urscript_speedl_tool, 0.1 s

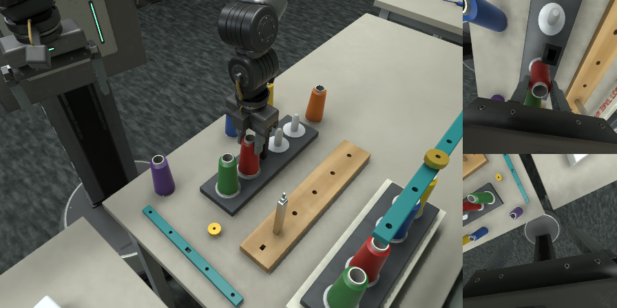R -276 383 468, 0 100 0, -82 0 -57, 110. L 41 595 564, 0 100 0, 74 0 -67, 40. Base. Camera 715, 0 75 67, 100 0 0

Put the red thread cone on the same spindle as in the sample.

speedl(in_tool([0.000, 0.000, 0.000, 0.00, 0.00, 0.00]), a=5) # right
rq_move(0) # right
speedl(in_tool([0.001, -0.003, 0.008, 0.00, 0.00, 0.00]), a=5) # left
rq_move(125) # left
set_base([0.000, 0.000, 0.00])
